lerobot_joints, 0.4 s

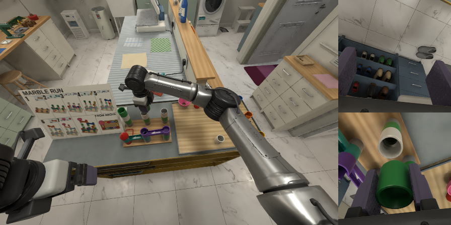R joints 79 12 -74 78 77 -101 1, 579 -11 196, -1 0 -100, 89 -46 -1, 38. L joints 107 55 -79 142 116 -98 89, 300 205 339, 0 0 -100, 0 -100 0, 94. Torso joints 401. Base. Head -18 57. Camera 226 -21 657, 51 -17 -84, -31 -95 0
{"right_j1.pos": 79.0, "right_j2.pos": 12.1, "right_j3.pos": -74.2, "right_j4.pos": 77.9, "right_j5.pos": 76.8, "right_j6.pos": -101.0, "right_j7.pos": 0.6, "right_grip.pos": 41, "left_j1.pos": 107.4, "left_j2.pos": 55.4, "left_j3.pos": -79.0, "left_j4.pos": 141.6, "left_j5.pos": 116.2, "left_j6.pos": -97.5, "left_j7.pos": 88.9, "left_grip.pos": 100, "t1.pos": 401.0, "forward.pos": 0.0, "left.pos": 0.0, "turn_left.pos": 0.0, "pan.pos": -17.9, "tilt.pos": 57.5}

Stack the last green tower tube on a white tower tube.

{"right_j1.pos": 78.3, "right_j2.pos": 9.2, "right_j3.pos": -74.9, "right_j4.pos": 74.5, "right_j5.pos": 75.3, "right_j6.pos": -99.4, "right_j7.pos": -0.1, "right_grip.pos": 30, "left_j1.pos": 107.3, "left_j2.pos": 55.5, "left_j3.pos": -79.0, "left_j4.pos": 141.5, "left_j5.pos": 116.2, "left_j6.pos": -97.5, "left_j7.pos": 88.8, "left_grip.pos": 100, "t1.pos": 401.0, "forward.pos": 0.0, "left.pos": -0.1, "turn_left.pos": 0.0, "pan.pos": -17.9, "tilt.pos": 57.5}
